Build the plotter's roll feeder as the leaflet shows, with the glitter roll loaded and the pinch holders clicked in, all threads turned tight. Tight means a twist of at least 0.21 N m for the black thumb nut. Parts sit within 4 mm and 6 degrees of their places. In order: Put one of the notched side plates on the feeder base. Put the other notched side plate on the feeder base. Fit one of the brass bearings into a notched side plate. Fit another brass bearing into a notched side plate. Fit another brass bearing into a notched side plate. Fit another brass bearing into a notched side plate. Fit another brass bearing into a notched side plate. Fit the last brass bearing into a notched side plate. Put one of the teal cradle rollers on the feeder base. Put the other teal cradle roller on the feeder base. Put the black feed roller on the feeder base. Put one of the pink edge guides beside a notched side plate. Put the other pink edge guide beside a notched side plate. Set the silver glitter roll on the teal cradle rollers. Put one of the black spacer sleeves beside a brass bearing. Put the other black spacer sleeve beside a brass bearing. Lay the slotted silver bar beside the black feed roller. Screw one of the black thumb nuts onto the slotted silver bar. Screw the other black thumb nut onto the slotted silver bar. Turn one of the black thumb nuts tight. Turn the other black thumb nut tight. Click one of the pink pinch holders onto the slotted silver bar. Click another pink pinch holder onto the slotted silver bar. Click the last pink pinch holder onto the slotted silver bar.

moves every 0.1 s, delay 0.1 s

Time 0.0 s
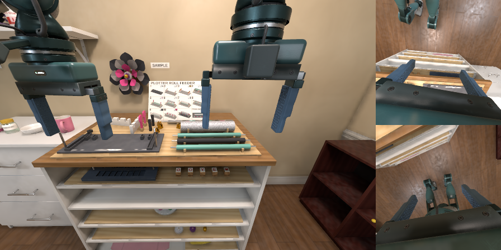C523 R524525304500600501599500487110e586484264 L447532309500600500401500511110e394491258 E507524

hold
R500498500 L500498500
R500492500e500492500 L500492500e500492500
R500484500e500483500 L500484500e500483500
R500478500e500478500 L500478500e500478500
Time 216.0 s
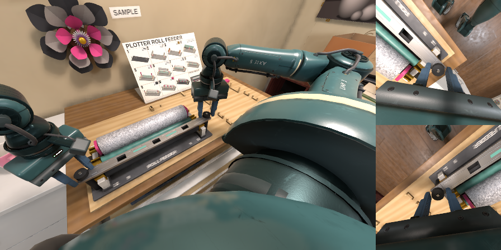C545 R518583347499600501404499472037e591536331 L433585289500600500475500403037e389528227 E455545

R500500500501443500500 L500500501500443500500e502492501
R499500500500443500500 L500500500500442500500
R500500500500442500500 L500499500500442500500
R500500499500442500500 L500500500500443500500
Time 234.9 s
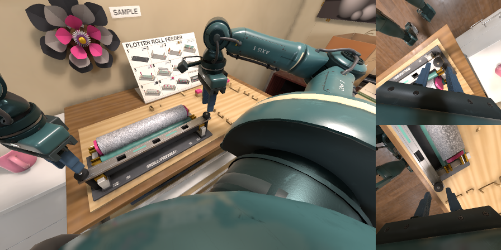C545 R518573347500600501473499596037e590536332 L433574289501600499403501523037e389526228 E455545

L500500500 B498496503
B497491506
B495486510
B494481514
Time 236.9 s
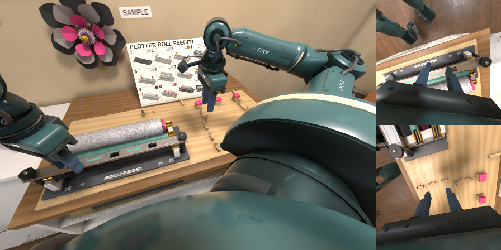C545 R518573347500600500473499596037e589536331 L433574289500600499403501523037e388526228 E455545

B494483513
B496487509
B497492506
hold
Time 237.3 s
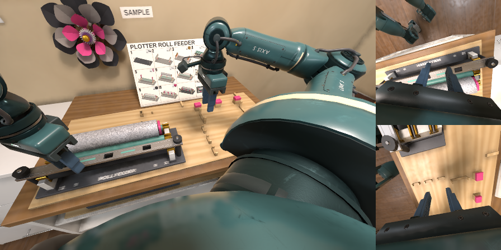C545 R518573347499600501473499596037e589536332 L433574289500600499403501523037e389526228 E455545

hold
hold
hold
hold
R499500506 L497491495500497500500
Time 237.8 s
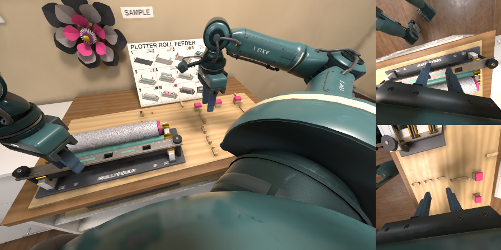C545 R518573347500600501473499596037e590536332 L433574289501600499403501523037e389526228 E455545

R498501514 L492481488500493500500
R496506528500501500500 L485478478500487500500
R494513540 L478480469500480500500
R492524552500501500500 L471488459500474500500
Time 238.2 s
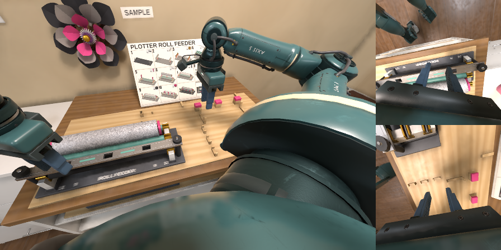C545 R517575355499600500474500596037e585541336 L428567282501600500400501509037e386523218 E455545

R492533558 L467495452500471500500
R493537555501501500500 L466500450499469500500e490502439
R493535548 L466500449499468500500e495504436
R495527534501501500500 L466500449499468501500e500506436
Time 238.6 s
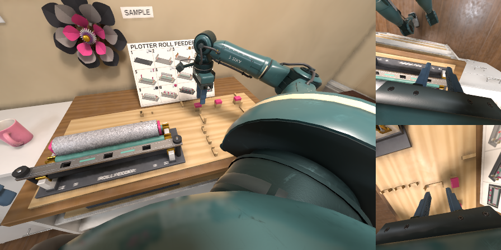C545 R514586376499600500475500597037e578550340 L416565265501600500404501472037e382523199 E455545

R497518521 L465500449499469501500e505509436
R499508510 L466500449499469500500e511509440
L467500450499470500500
R500500501 L470500455499472500500
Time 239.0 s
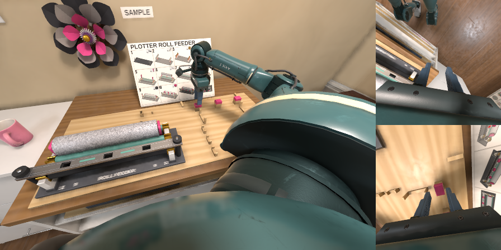C545 R512594386499600500475500597037e572554342 L402564243500600500427500431037e384526171 E455545

L474500463499477500500
L481500474499484500500
L489501484500490501500
L495500493500495501500
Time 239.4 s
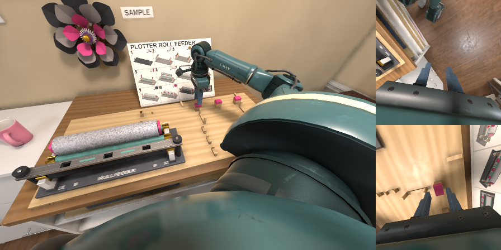C545 R512594386499600500475499597037e572554342 L391564226501600500454500411037e390531155 E455545

hold
hold
hold
hold
